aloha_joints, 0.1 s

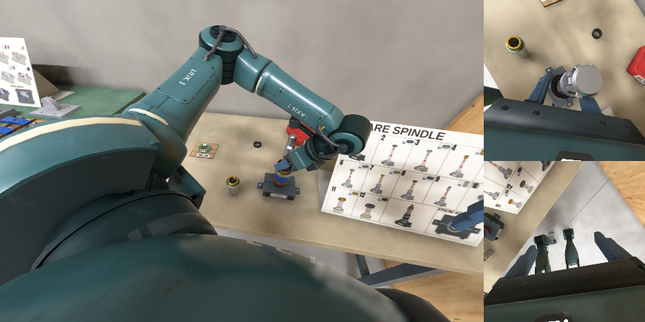R joints 110 44 -89 113 -70 98 -109, 387 -155 274, 0 0 -100, 0 -100 0, 110. L joints 105 30 -114 110 -94 102 161, 421 212 143, 6 56 -83, 99 -11 0, 52. Torso joints 336. Base. Head 46 46. Camera 85 58 505, 48 50 -72, 72 -69 0
[1.831, 0.517, -1.992, 1.915, -1.644, 1.789, 2.803, 0.47, 1.922, 0.763, -1.545, 1.975, -1.230, 1.712, -1.901, 1.00, 0.336, 0.000, 0.000, 0.000, 0.804, 0.803]

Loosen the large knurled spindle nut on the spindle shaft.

[1.846, 0.541, -2.003, 1.989, -1.718, 1.757, 2.703, 0.52, 1.922, 0.763, -1.545, 1.976, -1.229, 1.712, -1.900, 1.00, 0.336, 0.000, 0.000, 0.000, 0.803, 0.803]
